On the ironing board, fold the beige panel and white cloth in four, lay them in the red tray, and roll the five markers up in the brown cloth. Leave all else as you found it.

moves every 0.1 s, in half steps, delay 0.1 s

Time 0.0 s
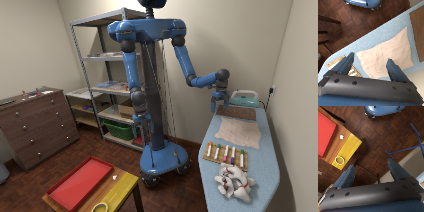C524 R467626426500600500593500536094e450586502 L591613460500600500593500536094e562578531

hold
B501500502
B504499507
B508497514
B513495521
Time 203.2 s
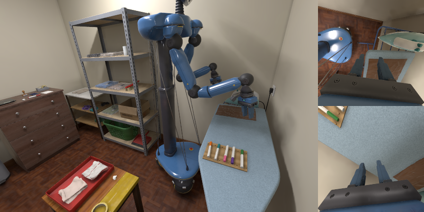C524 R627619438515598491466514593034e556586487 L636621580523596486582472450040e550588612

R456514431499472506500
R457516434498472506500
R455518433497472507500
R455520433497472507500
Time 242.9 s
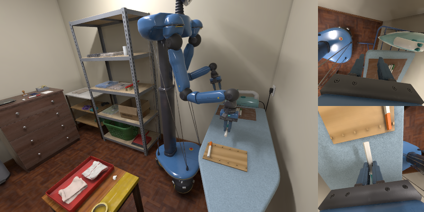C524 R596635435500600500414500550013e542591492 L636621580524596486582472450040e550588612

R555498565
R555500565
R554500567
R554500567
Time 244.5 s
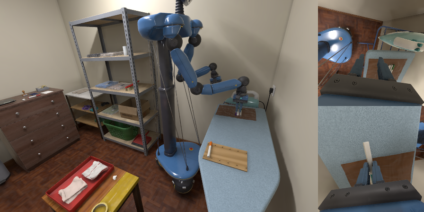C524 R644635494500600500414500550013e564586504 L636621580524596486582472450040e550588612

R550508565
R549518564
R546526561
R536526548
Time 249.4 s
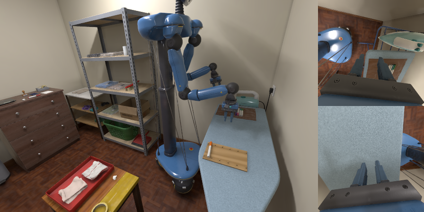C524 R607635459501600501411500546026e541593500 L636621580523596486582472450040e550588612

R439500439497498501500
R441498440499498502500
R439500439499498502500
R441500440500498500500
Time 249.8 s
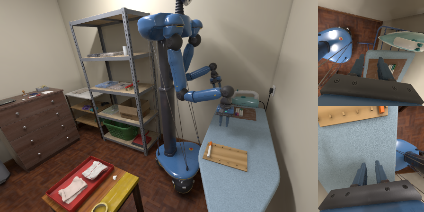C524 R592635444500600500411500545026e536594499 L636621580523596486582472450040e550588612

R442500438500498500500
R442500438
R444500439497498501500
R446502438
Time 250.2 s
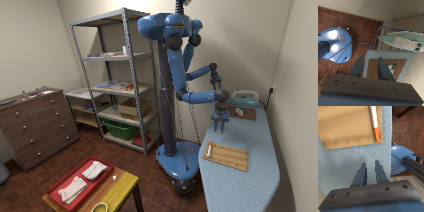C524 R579635430501600500410500544026e535593495 L636621580523596486582472450040e550588612

R446508438
R449520437
R452528440
R462524451500498500500
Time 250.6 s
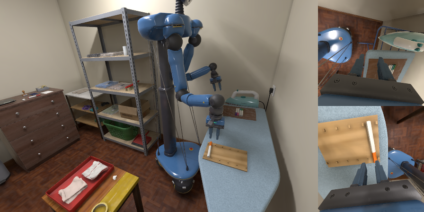C524 R568637418500600500410500543026e535592489 L636621580523596486582472450040e550588612

R473518467
R487508484
hold
hold
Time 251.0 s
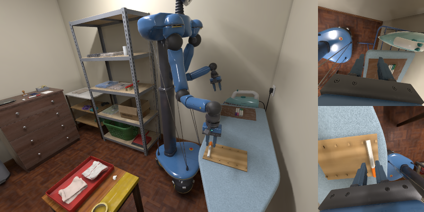C524 R562642410501600500409500542026e535591485 L636621580524596486582472450040e550588612

R499500502
hold
R498504499
R498512499500502500500
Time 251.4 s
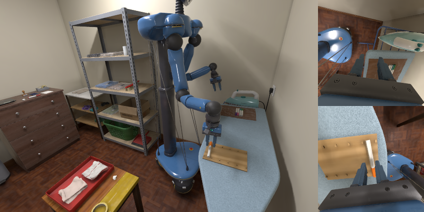C524 R562642410500600500409500542026e535591485 L636621580523596486582472450040e550588612

R498520499
R498528499
R498528499499500502500
R498520499
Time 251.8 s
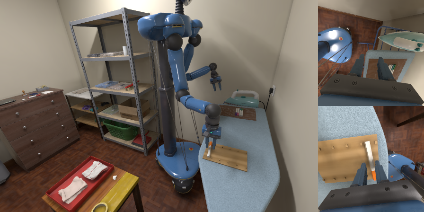C524 R562646410500600500410500543026e535591485 L636621580523596486582472450040e550588612

R500512500
hold
hold
R499500502500500500484
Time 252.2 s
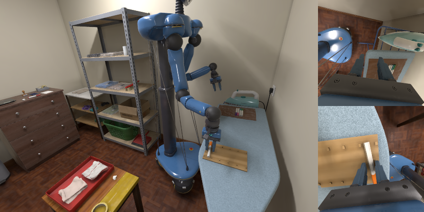C524 R562649410499600500410500543026e535591485 L636621580523596486582472450040e550588612

hold
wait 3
R500498500500500500495
hold
hold
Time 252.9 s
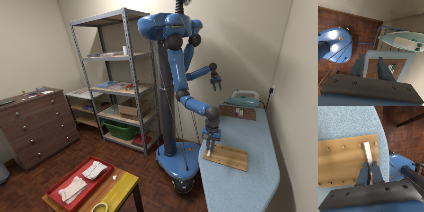C524 R562649410499600500410500543013e535591485 L636621580523596486582472450040e550588612

R500500500
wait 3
R501478503
R504456506
R517450521500504500500
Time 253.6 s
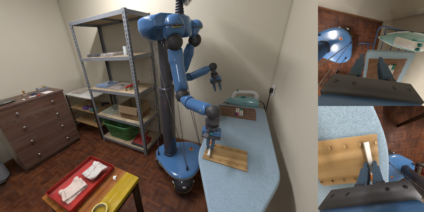C524 R562644410500600499410500543013e535591486 L636621580523596486582473450040e550588612

R533454536501508498500
R550462552503510499500
R563470562503510499500
R564484564
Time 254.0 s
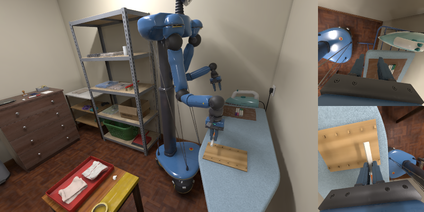C524 R572636421500600500413500549013e536592491 L636621580524596486582472450040e550588612

R561494561500502500500
R557500559500502500500
R557500559
R559500560
